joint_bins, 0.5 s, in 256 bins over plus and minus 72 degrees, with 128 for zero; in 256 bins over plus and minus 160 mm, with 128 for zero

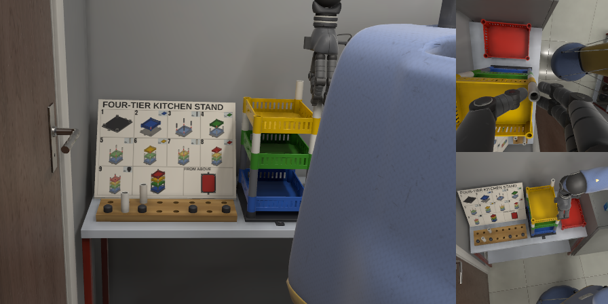R joints 141 41 -122 124 -73 36 11, 591 -213 352, -5 3 -100, -91 40 6, 17, tips 0 -20 175, 15 20 178, -15 20 177. Torso joints 558. Camera -477 666 641, 82 -47 -31, -48 -87 5

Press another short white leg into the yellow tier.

133 120 128 120 128 137 126 33 128 126 129 128 129 128 128 129 129 128
